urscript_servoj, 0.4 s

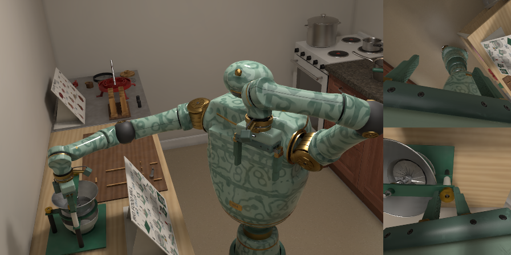R joints 79 46 -62 56 -149 121 167, 567 -442 218, 0 0 -100, 37 93 0, 27. L joints 163 43 -120 102 -87 124 -172, 356 233 545, 7 0 -100, 0 -100 0, 110. Torso joints 388. Base. Camera 1124 762 1168, -63 -62 -47, -68 73 -6
servoj([1.3833, 0.8047, -1.0876, 0.9842, -2.6022, 2.1055, 2.9147]) # right
rq_move(193) # right
servoj([2.8440, 0.7573, -2.0902, 1.7889, -1.5243, 2.1687, -3.0065]) # left
rq_move(0) # left
set_torso([0.388])
set_base([0.000, 0.000, 0.0000])

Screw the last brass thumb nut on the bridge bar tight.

servoj([1.4458, 0.8188, -1.2185, 0.9765, -2.4834, 2.0388, 2.1958]) # right
rq_move(164) # right
servoj([2.8448, 0.7588, -2.0905, 1.7899, -1.5246, 2.1692, -3.0070]) # left
set_base([0.000, 0.000, -0.0001])
